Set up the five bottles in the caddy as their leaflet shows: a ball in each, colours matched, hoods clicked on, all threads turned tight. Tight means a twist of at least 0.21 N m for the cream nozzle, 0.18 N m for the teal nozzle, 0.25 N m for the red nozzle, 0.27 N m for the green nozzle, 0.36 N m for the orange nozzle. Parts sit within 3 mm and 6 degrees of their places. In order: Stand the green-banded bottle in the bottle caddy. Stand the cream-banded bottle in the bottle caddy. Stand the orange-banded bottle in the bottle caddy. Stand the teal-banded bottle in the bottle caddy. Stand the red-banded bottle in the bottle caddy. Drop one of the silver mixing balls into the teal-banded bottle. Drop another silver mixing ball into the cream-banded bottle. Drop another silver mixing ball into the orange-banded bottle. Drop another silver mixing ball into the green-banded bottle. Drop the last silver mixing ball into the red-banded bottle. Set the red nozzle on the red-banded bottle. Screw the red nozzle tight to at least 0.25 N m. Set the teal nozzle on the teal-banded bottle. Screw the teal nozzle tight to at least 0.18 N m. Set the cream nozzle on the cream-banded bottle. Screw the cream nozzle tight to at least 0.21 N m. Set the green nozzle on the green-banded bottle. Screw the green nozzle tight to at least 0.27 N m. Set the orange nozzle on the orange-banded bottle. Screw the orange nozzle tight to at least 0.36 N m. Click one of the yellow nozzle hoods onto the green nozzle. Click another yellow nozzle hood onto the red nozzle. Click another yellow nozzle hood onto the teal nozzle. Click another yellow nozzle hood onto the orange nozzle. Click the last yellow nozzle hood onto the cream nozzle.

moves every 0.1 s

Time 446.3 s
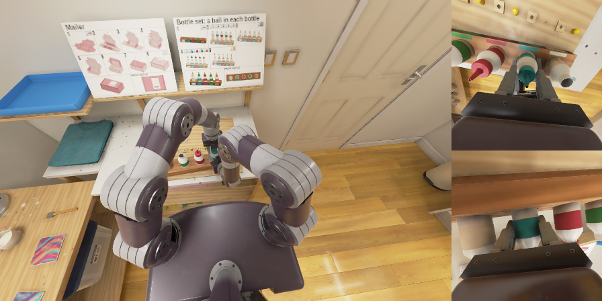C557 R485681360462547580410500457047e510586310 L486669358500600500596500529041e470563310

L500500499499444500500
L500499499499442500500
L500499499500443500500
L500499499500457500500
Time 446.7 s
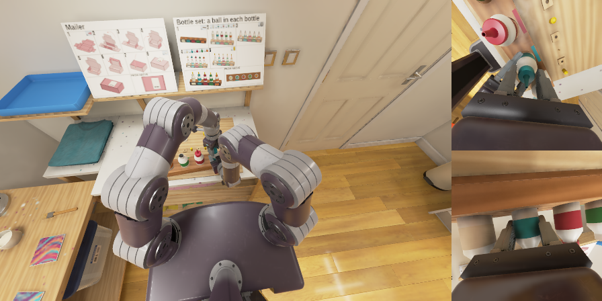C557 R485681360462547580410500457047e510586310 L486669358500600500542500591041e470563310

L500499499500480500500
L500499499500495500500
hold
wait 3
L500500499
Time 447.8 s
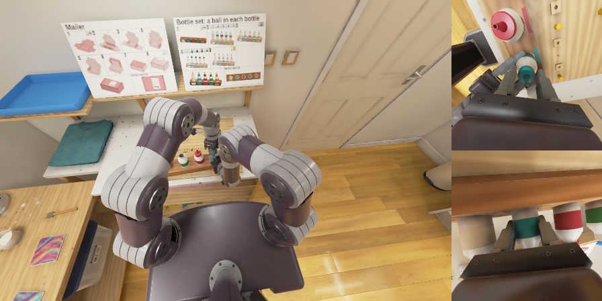C557 R485681360462547580410500457047e510586310 L486669358500600500533500595040e470564310

hold
L500499499
hold
L500499499501508500500
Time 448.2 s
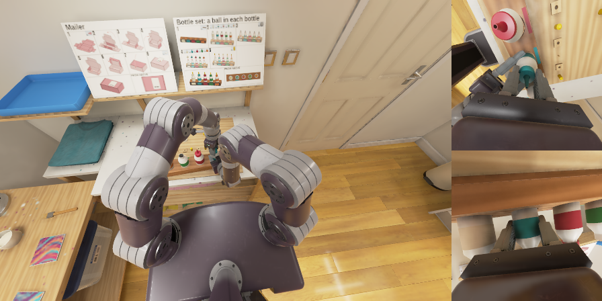C557 R485681360462547580410500457047e510586310 L486669358500600500534500594032e470564310

L500499499501522500500
L500499499500531500500
L500499499500533500500
L500499499501530500500
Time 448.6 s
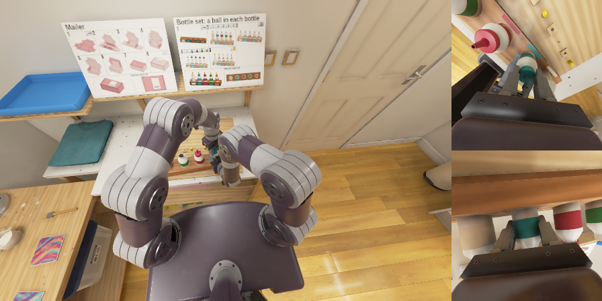C557 R485681360462547580410500457047e510586310 L486669358500600500572500570032e470564310

L500499499501523500500
L500499499500518500500
L500499499500517500500
L500499499500517500500
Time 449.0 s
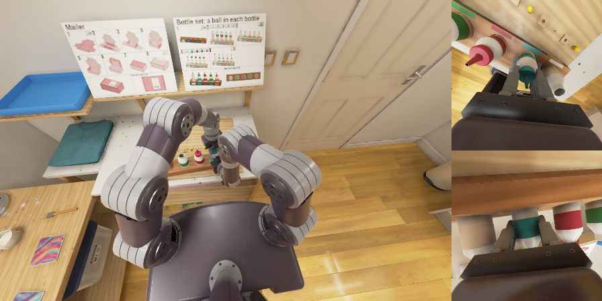C557 R485681360462547580410500457047e510586310 L486669358500600500589500546032e470564310

L500499499500517500500
L500499499500515500500
L499499499500510500500
R500499499500500500500 L500499499500497500500
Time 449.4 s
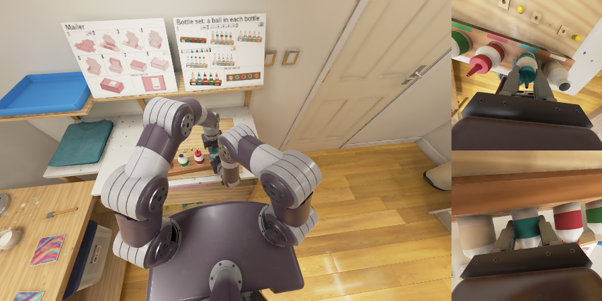C557 R485681360462547580410500457047e510586310 L486669358501600500595500531032e470564310

hold
hold
hold
hold
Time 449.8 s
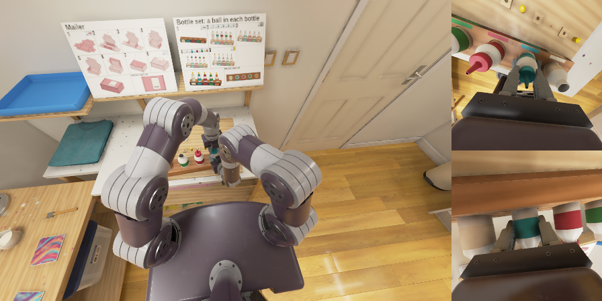C557 R485681360462547579410500456047e510586310 L486669358500600500594500535032e470564310

R500499499500501500520 L500499499500499500513
hold
hold
hold
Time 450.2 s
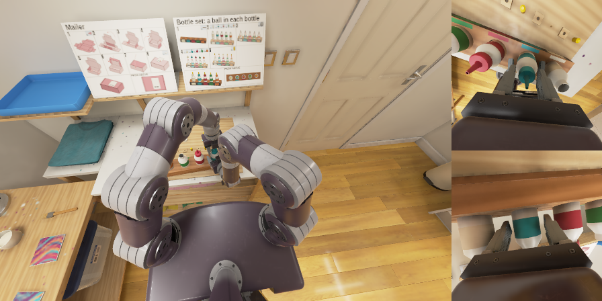C557 R485681360462547580410500457067e510586310 L486669358500600499594500535045e470564310

R501498497 L500496499500498500500
R505494490 L498488500500492500500
R510488481501499500500 L494481504499483500500
R517481471501498501500 L483481512499470499500
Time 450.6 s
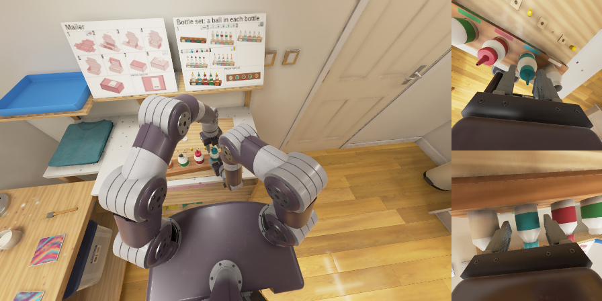C557 R488678354461547580410500456067e510583308 L484664359501600499585500553045e469561309

R524478469502498501500 L473488520498459498500
R529483480502497501500 L470501523498452498500
R532492495502496501500 L470511524499449498500
R538502510503496502500 L471516524499448497500
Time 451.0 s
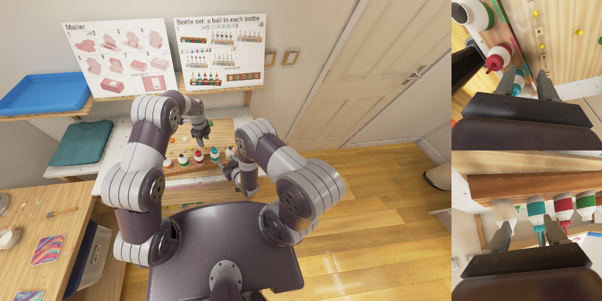C557 R502672349457544579412500452067e521578309 L471665370506600498527500596045e461565315

R537509517502497502500 L473516523500448497500
R525509516501498501500 L473515522500447497500
R512506511 L472514521501448497500
R504503505501499500500 L470514521502448498500
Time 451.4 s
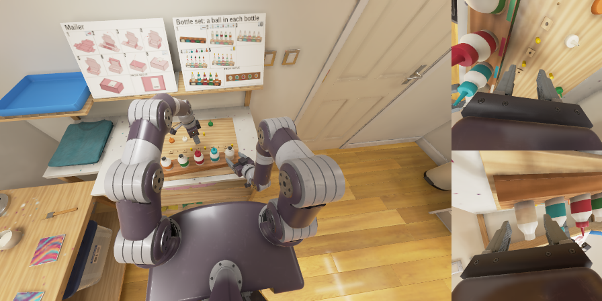C557 R511676355454542578414500449067e536583316 L458672379509599504450501587045e453572321

L469514522503448498500
L467514524503448498500
L466514525503450499500
L465516526503451499500
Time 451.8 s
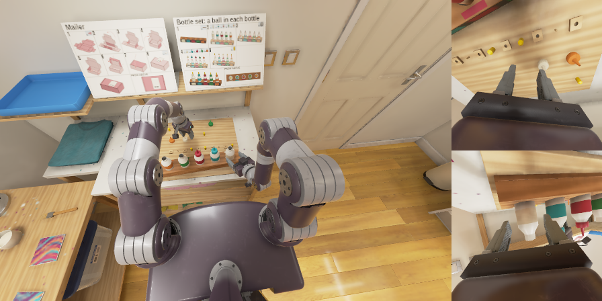C557 R511676355454542578414500449067e537584317 L444679391504599513403501525045e447580326

L468517524504458500500
L477516517503472501500
L487512510502485501500
R500499499 L495505504502494501500
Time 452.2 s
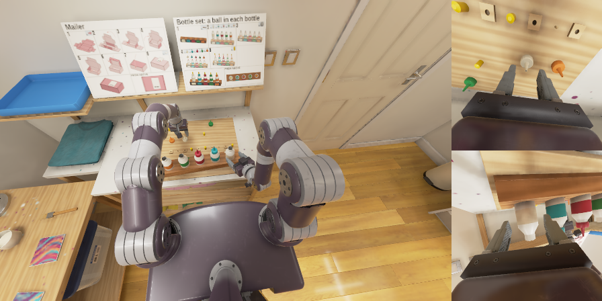C557 R511676355454542578414500449067e538584317 L435685397498599516401500488045e443591329

hold
hold
hold
hold
R495505508 L501508499
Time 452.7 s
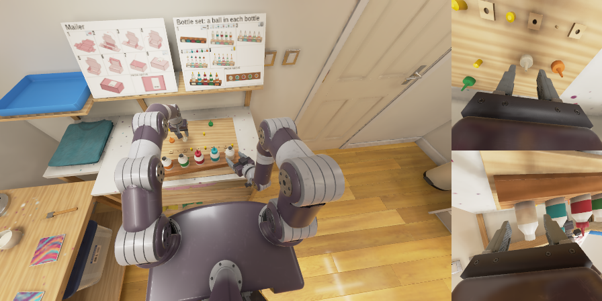C557 R511676355454542578414500449067e537584317 L435685397498599517401500488045e443591330

R490510517 L502517499
R488511519 L501524501
R490509517 L501527501
R494505509 L500521501
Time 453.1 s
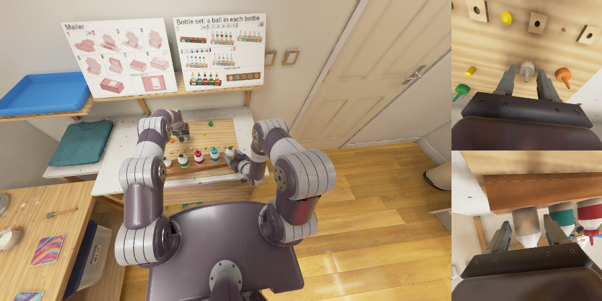C557 R507681363454542578414500449067e533588319 L435695398498599517401500488045e443599331

L500511500
hold
L501499499
hold
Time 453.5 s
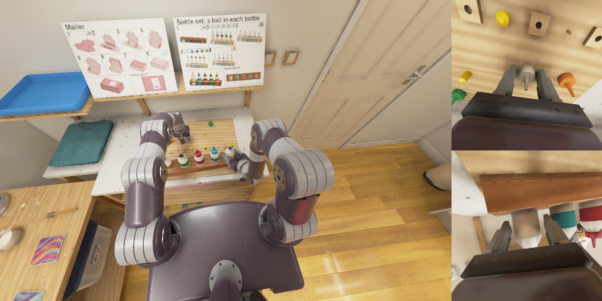C557 R506681364454542578414500449067e533589320 L435698398498598517401500488045e443602332

hold
R500499500499500500473 L500499499500501500477
hold
hold
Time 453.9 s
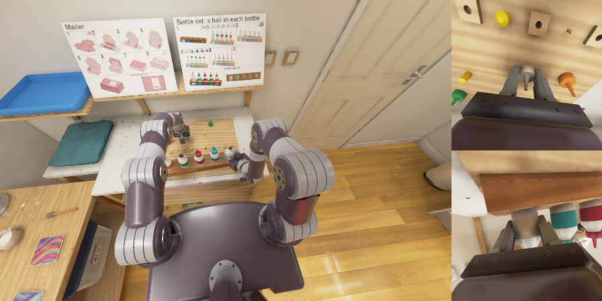C557 R506681364454543578414500449049e533588320 L435699398498599517401500489032e443602332

hold
L501498498
L507492496500501500500
R500499499501500500490 L516484492500503500500
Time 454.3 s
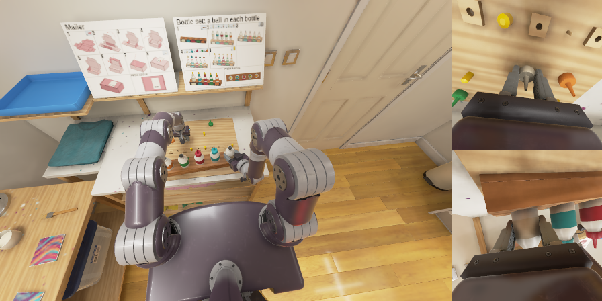C557 R506681364454543578414500449048e533588320 L437697398498598517401500489032e444600331

L531476485499506500500
L543472480499509500500
L550471477497510500500
L551472475496511499500
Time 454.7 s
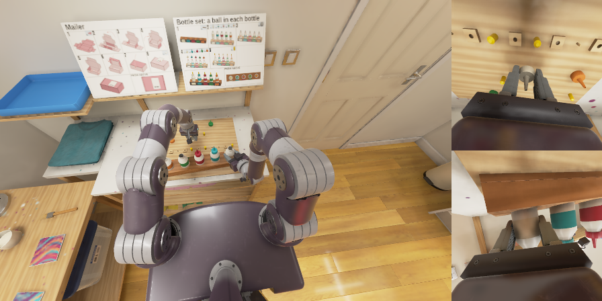C557 R506681364454542578414500449048e533589320 L453686391499599516400499501032e453585327

L552473474495512499500
L552473474494512500500
L552473473494513501500
L551473471495513501500
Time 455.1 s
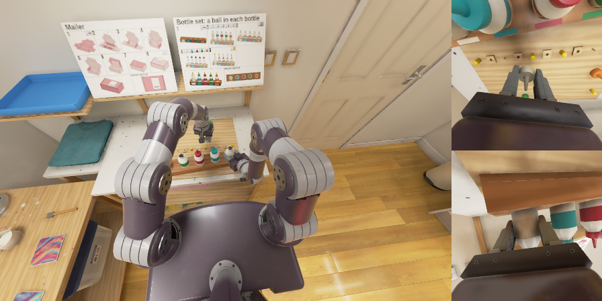C557 R506681364454542578414500449048e533589320 L476675380501600510402499519032e465574321

L549473470495513500500
L549473469495513500500
L548476469496513501500
L544481471497512500500
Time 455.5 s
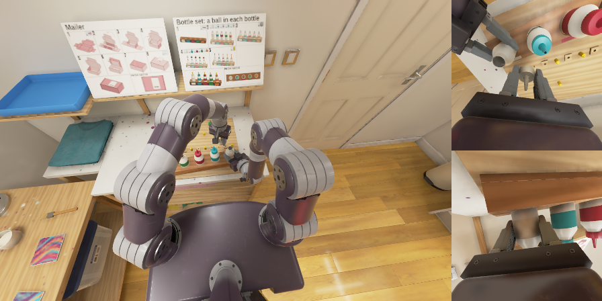C557 R506681364454542578414500449048e533589320 L497664367501600504407499538032e475566313

L533491478498509500500
L520500486499506500500
L509503493
hold
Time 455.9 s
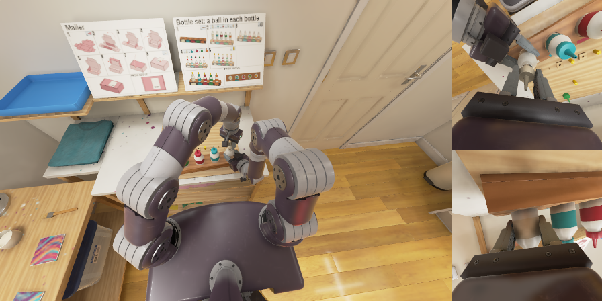C557 R506681364454542578414500449048e532589320 L507662361501600502412500547032e480565309

hold
hold
hold
hold
hold
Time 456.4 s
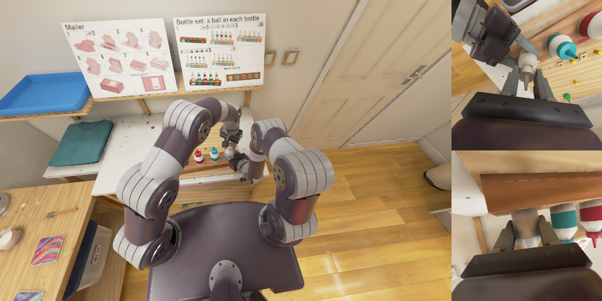C557 R506681364454542578414500449048e533589320 L507662361501600502412500547032e480565309

L499501500497500501500
L499502501494500503500
L500503502493500504500
L500504501494500503500
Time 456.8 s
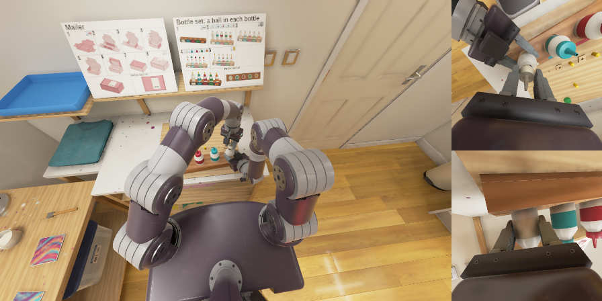C557 R506681364454542578414500449048e533589320 L507664362497600493412500547032e482569313

L499505499
L498504497
L497501495
L497500495503500499500
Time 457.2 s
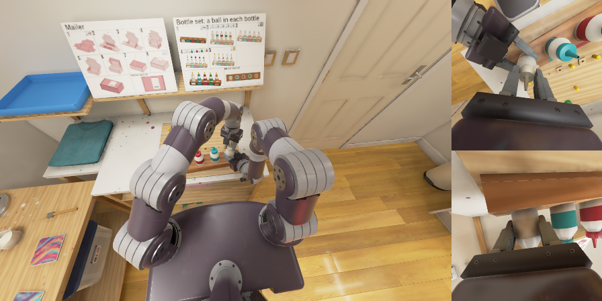C557 R506681364454542578414500449048e533589320 L506665361496600493412500547032e482570314

L498501497508500496500
R500499499 L499502498512500493500
L499502498514500492500
L499501499513500493500
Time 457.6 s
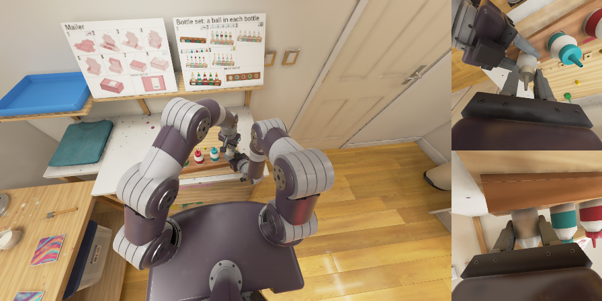C557 R506681364454542578414500449048e533589320 L506667361506599511412500547032e479564309

hold
L500499499502500499500
hold
hold
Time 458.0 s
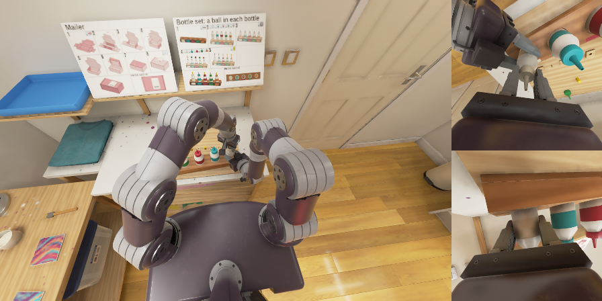C557 R506681364454542578414500449048e533589320 L507667361508599515412500547032e479562307

L499499499500500500513
hold
hold
hold
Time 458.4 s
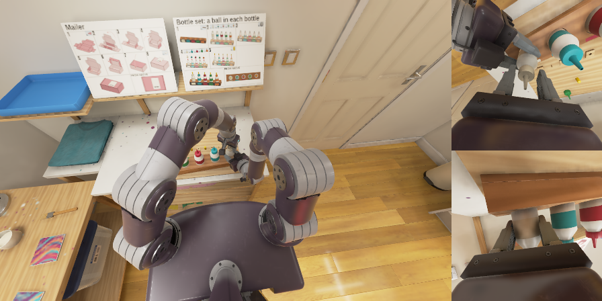C557 R506681364454542578414500449048e533589320 L506667361508599515412500547045e479562308

L500500499498499502500
L500501499491496505500
L500501500487486505500
L500501500490466503500
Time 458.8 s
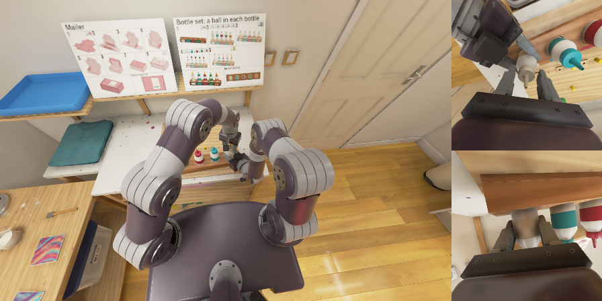C557 R506681364454542578414500449048e533589320 L506667361501600502405500531045e480566311

L500500499495450501500
L500499498498444500500
R499499499500500500500 L499499498500443500500
L499499499500444500500
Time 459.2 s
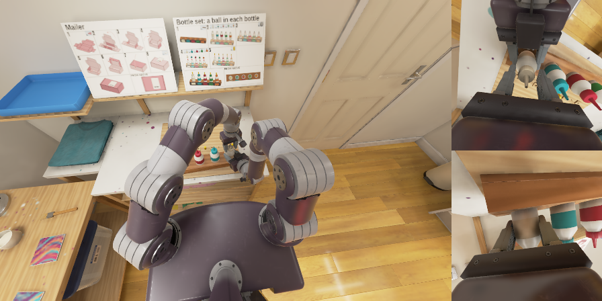C557 R506681364454542578414500449048e533589320 L507668361499600500414499450045e481568312

L499499499500444499500
L499499500501444499500
L500499499500444500500
L500499499500443500500
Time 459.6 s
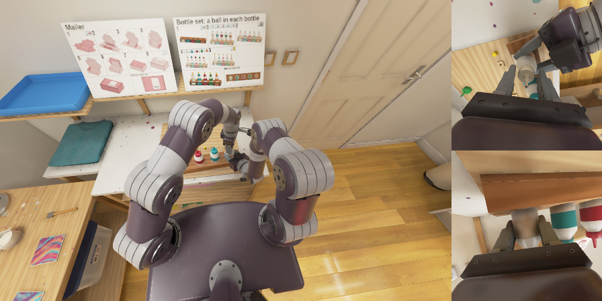C557 R506681364454542578414500449048e533588320 L507668361500600499482499402045e481568312

L500499499500444500500
L499499499500444499500
L499499499500447500500
L499499499500457500500
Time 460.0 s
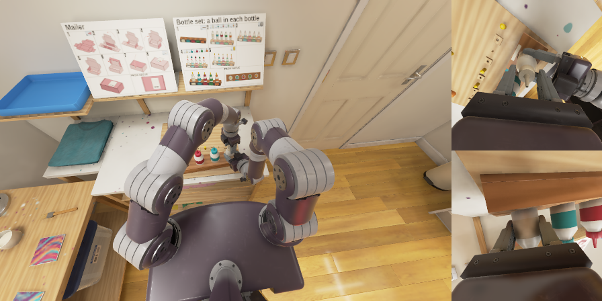C557 R506681364454542578414500449048e533588320 L506668361500600499559500419045e481568312

L500499499501470500500
L500499499501486500500
hold
L499499499500500500500
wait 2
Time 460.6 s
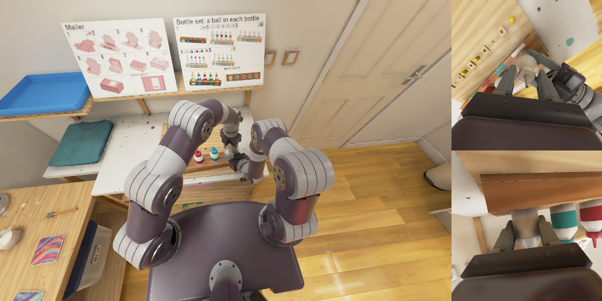C557 R506681364454542578414500449048e533588320 L506668361500600500574500432045e481568312

L500499499500500500477
hold
hold
hold
L499499498500502500500
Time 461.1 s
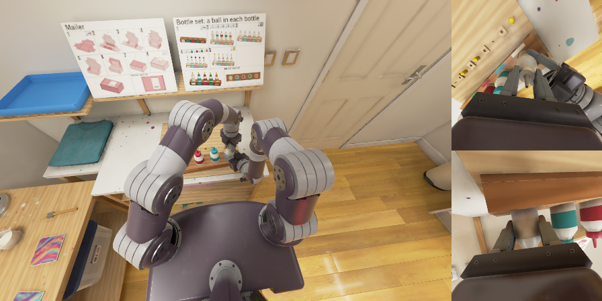C557 R506681364454542578414500449048e533588320 L507667361500600500574500432031e481568312

L499499498500520500500
L499500499500543500500
L499500499500555500500
L499499499500558500500
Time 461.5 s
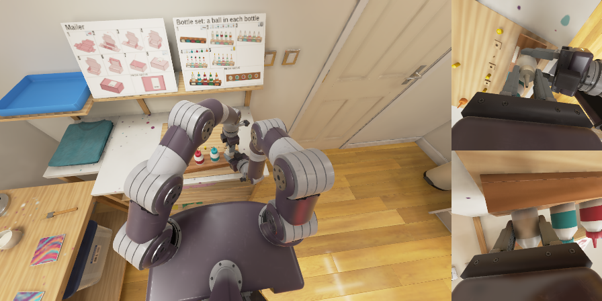C557 R506681364454542578414500449048e533589320 L506668361500600500528500404031e481568312

L500499499500558500500
L500500499500558500500
L499500498500558500500
L499499498501558500500
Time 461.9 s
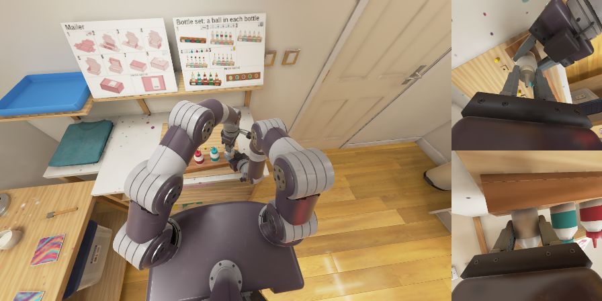C557 R506681364454542578414500449048e533589320 L507668361500600500443500418031e481568312

L499499499501558500500
L500500499500558500500
L500500499500558500500
L499499499501558500500
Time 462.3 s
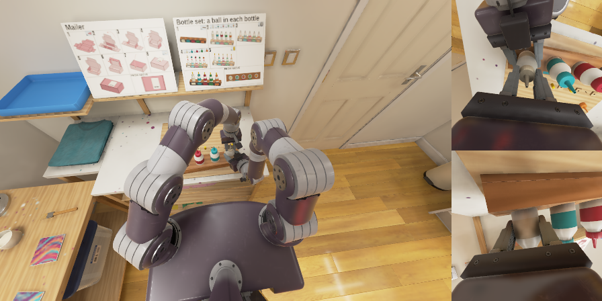C557 R506681364454542578414500449048e533589320 L507668361500600499400500492031e481568312

L499499499501558500500
L499500499501558500500
L500500499500558500500
L500499499500558500500
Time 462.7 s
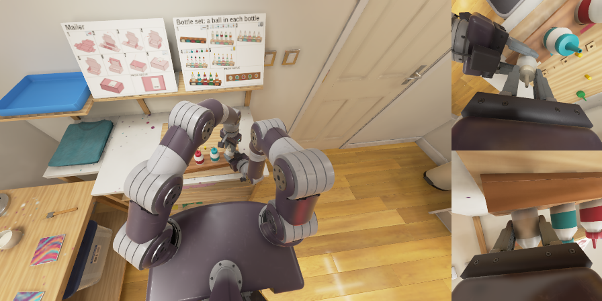C557 R506681364454542578414501449048e532589320 L507668361500600500431500572031e481568312

L500499499501558500500
L499499498501557499500
L499499498500557499500
L499499499500558500500
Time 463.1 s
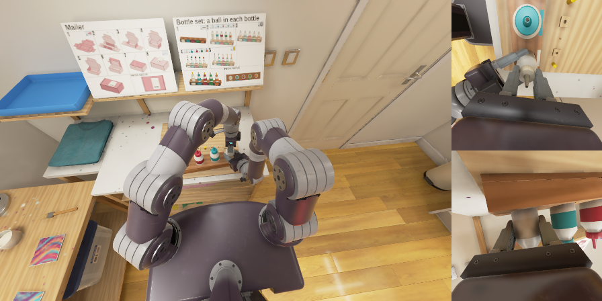C557 R506681364454542578414501449048e532588320 L506668361500600500511500599031e481568312

L500500499500559500500
L500500499500558500500
L499499498500558499500
L499499498500557499500
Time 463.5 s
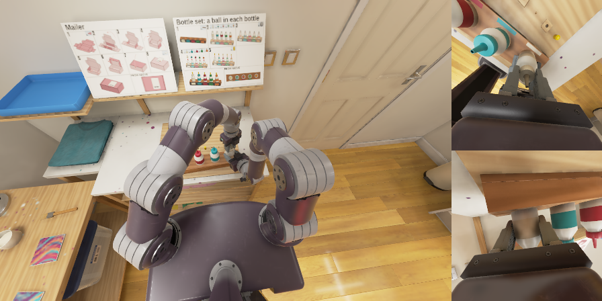C557 R506681364454543578414500449048e532588320 L506668361500600500585500553031e481568312

L499499499500557500500
L500499499500556500500
L500499499500538500500
L499499499500515499500
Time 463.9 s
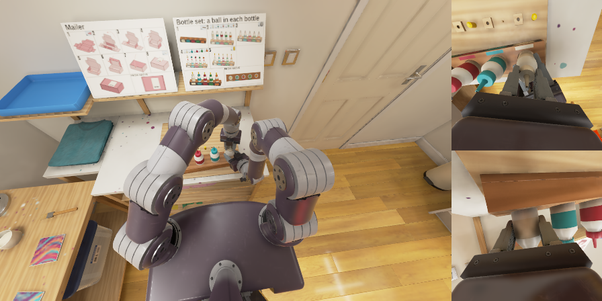C557 R506681364454542578414500449048e533588320 L507668361499600500598500480031e481568312

hold
hold
L500499498500500500500
hold
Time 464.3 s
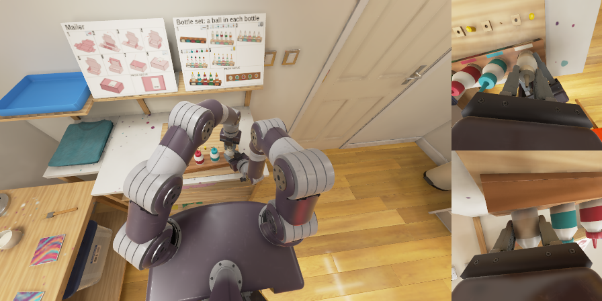C557 R506681364454543578414500449048e533588320 L507668361500600500597500478031e481568312

L500499499500500500510
hold
hold
hold
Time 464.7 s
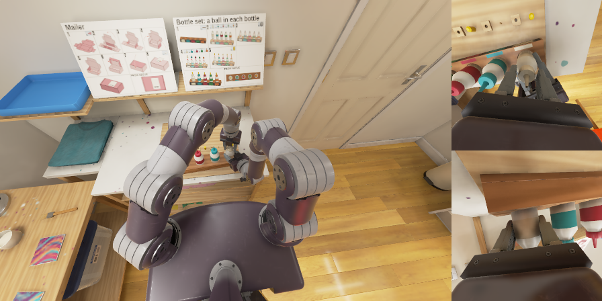C557 R506681364454542578414500449048e533588320 L507668361500600500597500478041e481568312

L499499499500491500500
L499499499500468500500
L499499499500449499500
L500499499500443499500
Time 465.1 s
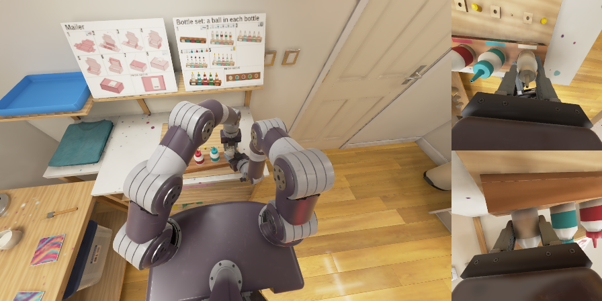C557 R506681364454542578414500449048e533588320 L506668361500600500598500521041e481568312

L500499498500442500500
L499499498500442500500
L499499499500442500500
L499500499499442500500
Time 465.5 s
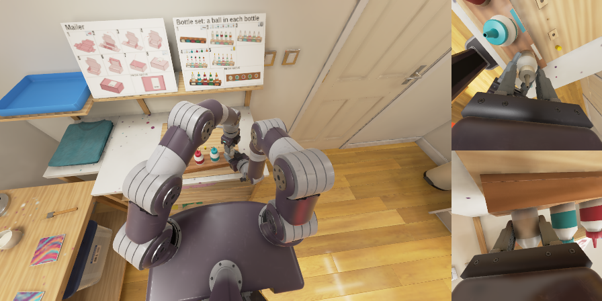C557 R506681364454542578414500449048e533588320 L506668361500600500545500589041e481568312

L500500499499442500500
L500499499500442500500
L500498499500443500500
L499499499500442500500
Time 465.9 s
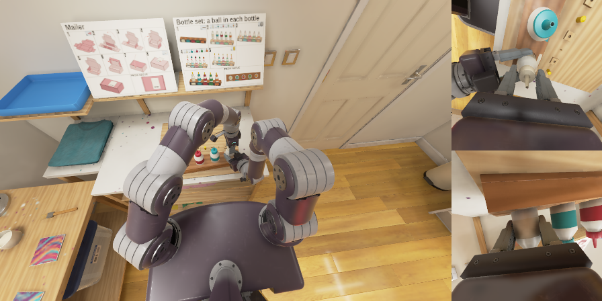C557 R506681364454542578414500449048e533588320 L507668361500600500460500592041e481568312

L499499499500442499500
L499499499500443499500
L499499499500442500500
L500499498500442500500
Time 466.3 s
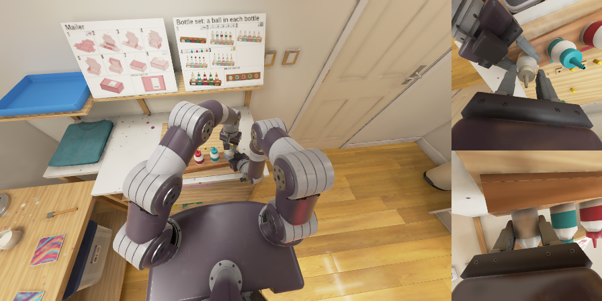C557 R506681364454542578414500449048e533588320 L506668361500600500404500527041e481568312

L500499498500443499500
L499499499500442499500
L499499499500441500500
L499500499500442500500
